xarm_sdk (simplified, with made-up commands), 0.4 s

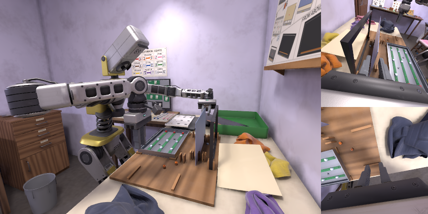R 323 -322 163, 0 0 -100, -11 -99 0, 25. L 545 149 167, -9 -91 -41, -99 10 -2, 24. Base. Camera 550 -805 401, -28 94 -20, 96 28 -4
right.set_servo_cartesian([323.5, -322.2, 163.4, 180.0, 0.0, -6.3])
right.set_gripper_position(194)
left.set_servo_cartesian([544.6, 149.4, 166.7, -177.1, -65.8, -98.6])
left.set_gripper_position(185)
base.move(0.0, 0.0, 0.0)

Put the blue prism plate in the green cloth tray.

right.set_servo_cartesian([323.5, -322.2, 163.6, 180.0, 0.0, -6.3])
left.set_servo_cartesian([542.3, 130.7, 158.4, -177.0, -65.8, -98.6])
